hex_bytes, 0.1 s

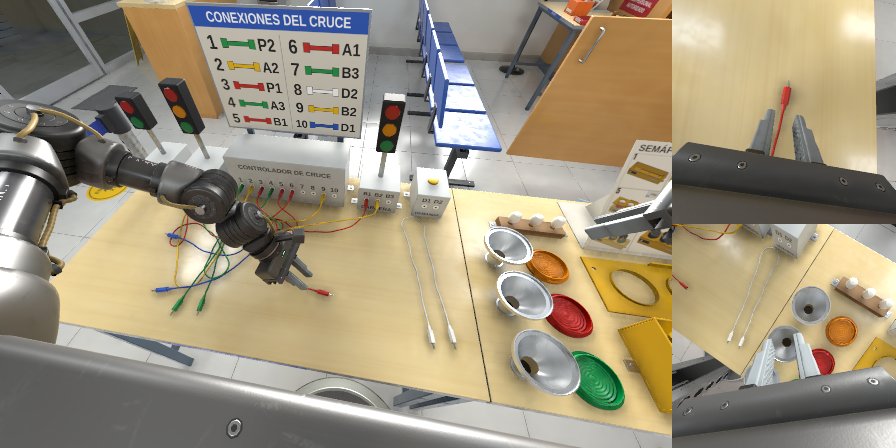R 431 320 251, -25 91 34, 81 0 59, 26. L -77 563 277, 52 84 -15, -27 0 -96, 25. Base. Camera 617, 0 78 62, 100 0 0

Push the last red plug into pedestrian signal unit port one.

800800800800800800C3A8397FD8AD800800800C6A800800800
